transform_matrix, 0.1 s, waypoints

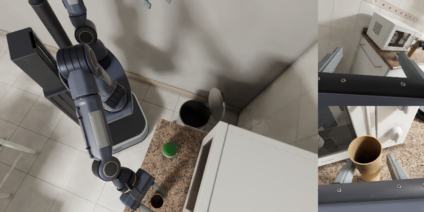R 74 -689 1061, 43 -68 -59, -84 -53 0, 60. L 410 41 1173, 25 -97 -7, -93 -26 27, 110. Camera 85 -652 1782, 18 36 -92, 91 -42 1
right matrix: 0.314 -0.845 0.433 0.074 -0.496 -0.535 -0.684 -0.689 0.809 0.000 -0.587 1.061; gripper: 0.060
left matrix: 0.281 -0.927 0.246 0.410 0.002 -0.256 -0.967 0.041 0.960 0.272 -0.070 1.173; gripper: 0.110

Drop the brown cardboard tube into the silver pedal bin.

right matrix: 0.313 -0.847 0.430 0.074 -0.492 -0.532 -0.689 -0.689 0.812 0.004 -0.583 1.062; gripper: 0.057
left matrix: 0.281 -0.928 0.246 0.410 0.003 -0.256 -0.967 0.041 0.960 0.272 -0.069 1.173
